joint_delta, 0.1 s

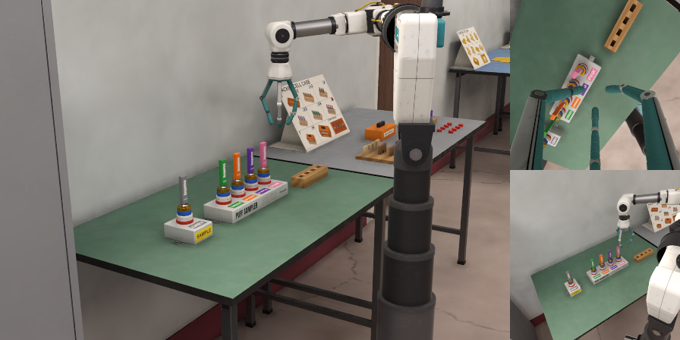R joints 73 87 -78 106 -93 85 45, 402 -442 267, 1 0 -100, -90 43 -1, 48, tips 0 -30 199, 27 15 199, -26 16 199. Torso joints 474. Base. Camera 181 1844 795, 13 -95 -29, -99 -13 -2

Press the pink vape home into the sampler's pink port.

R490528500558502497531499t500501500i500500500m500500500 B500500500
